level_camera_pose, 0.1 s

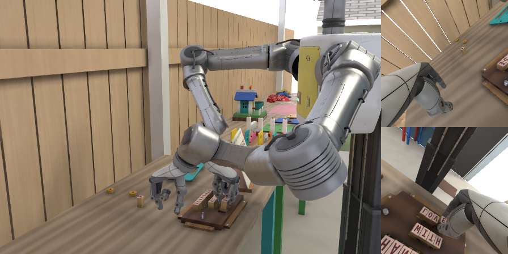R 109 490 1127, -8 100 4, 91 9 -41, 6, tips 16 35 134, 17 66 135, 7 48 68, -11 47 60. L -65 429 949, 0 100 0, 86 0 -50, 24, tips 14 -23 135, 17 -79 136, 7 -47 80, -11 -44 71. Base. Camera 543, 0 21 98, 100 1 0
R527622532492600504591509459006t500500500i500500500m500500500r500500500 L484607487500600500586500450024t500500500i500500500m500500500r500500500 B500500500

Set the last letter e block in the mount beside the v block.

R527623532498600501591502459000t501512497i502488496 Lr500500499
